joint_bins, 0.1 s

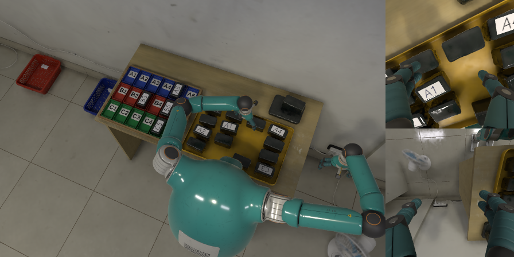R joints 34 110 -29 117 104 -75 -63, 348 -443 213, 1 -1 -100, 0 100 -1, 111, tips 0 -65 145, 12 64 146, -12 64 146. L joints 77 33 -61 92 -115 89 -47, 494 31 104, 14 -5 -99, -47 -88 -2, 111, tips 0 65 145, 12 -63 147, -12 -63 146. Torso joints 467. Base. Camera -323 -130 1753, 36 22 -90, 40 -91 -6

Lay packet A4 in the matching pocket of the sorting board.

128 128 128 128 128 128 128 225 128 128 128 128 128 128 128 128 128 134 110 127 110 124 127 142 225 128 128 128 128 128 128 128 128 128 128 128 128 128
